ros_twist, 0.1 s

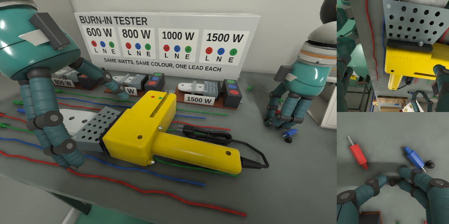R 500 -189 17, 1 0 -100, -100 3 -1, 19, tips 0 -18 145, 12 17 147, -12 17 146. L 318 162 103, 0 -42 -91, 100 4 -1, 126, tips 0 75 145, 12 -74 147, -12 -74 147. Base. Head 14 40. Camera 191 20 247, 75 18 -64, 23 -97 0

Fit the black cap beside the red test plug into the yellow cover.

right_twist: {linear: {x: 0.000, y: 0.000, z: 0.000}, angular: {x: 0.00, y: 0.00, z: 0.00}}
right_gripper: {position: 0.009}
right_thumb: {thumb_x: 0.000, thumb_y: 0.000, thumb_z: 0.000}
right_index: {index_x: 0.000, index_y: 0.000, index_z: 0.000}
right_middle: {middle_x: 0.000, middle_y: 0.000, middle_z: 0.000}
left_twist: {linear: {x: 0.000, y: 0.000, z: 0.000}, angular: {x: 0.00, y: 0.00, z: 0.00}}
left_gripper: {position: 0.126}
left_thumb: {thumb_x: 0.000, thumb_y: 0.000, thumb_z: 0.000}
left_index: {index_x: 0.000, index_y: 0.000, index_z: 0.000}
left_middle: {middle_x: 0.000, middle_y: 0.000, middle_z: 0.000}
cmd_vel: {linear: {x: 0.000, y: 0.000}, angular: {z: 0.00}}
head: {pan: 0.00, tilt: 0.00}
